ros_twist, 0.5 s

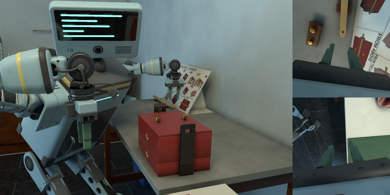R 411 -337 192, 1 0 -100, 88 -48 1, 41. L 131 690 89, 0 -1 -100, 73 68 0, 37. Base. Camera 955 -837 479, -55 81 -22, 83 56 1

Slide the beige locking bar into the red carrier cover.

right_twist: {linear: {x: 0.000, y: 0.000, z: 0.000}, angular: {x: 0.00, y: 0.00, z: 0.00}}
right_gripper: {position: 0.041}
left_twist: {linear: {x: -0.035, y: 0.022, z: -0.006}, angular: {x: 0.00, y: 0.01, z: 0.16}}
left_gripper: {position: 0.037}
cmd_vel: {linear: {x: 0.000, y: 0.000}, angular: {z: 0.000}}
